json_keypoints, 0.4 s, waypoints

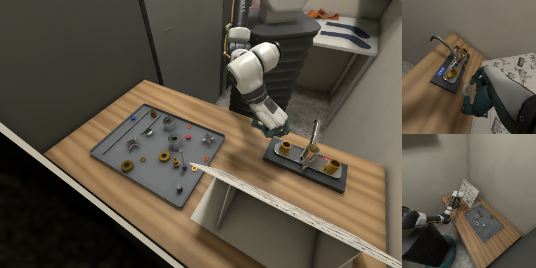R 554 -213 134, -1 0 -100, 66 75 0, 19, tips 16 23 107, 17 69 108, 6 44 64, -10 43 57, -22 41 52. Base. Camera 914 -444 589, -65 3 -76, 10 99 -4
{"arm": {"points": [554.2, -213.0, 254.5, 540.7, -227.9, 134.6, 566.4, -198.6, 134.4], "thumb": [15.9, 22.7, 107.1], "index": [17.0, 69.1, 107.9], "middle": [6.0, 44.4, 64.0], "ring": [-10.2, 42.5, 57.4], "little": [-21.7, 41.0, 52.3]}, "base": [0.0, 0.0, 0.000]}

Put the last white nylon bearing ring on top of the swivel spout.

{"arm": {"points": [596.5, -94.5, 262.7, 591.5, -106.1, 142.8, 600.2, -84.1, 142.6], "thumb": [15.4, 25.7, 105.7], "index": [17.5, 63.2, 105.8], "middle": [6.1, 44.5, 64.0], "ring": [-10.5, 42.0, 57.0], "little": [-21.3, 41.0, 52.2]}, "base": [-0.2, 0.1, 0.000]}
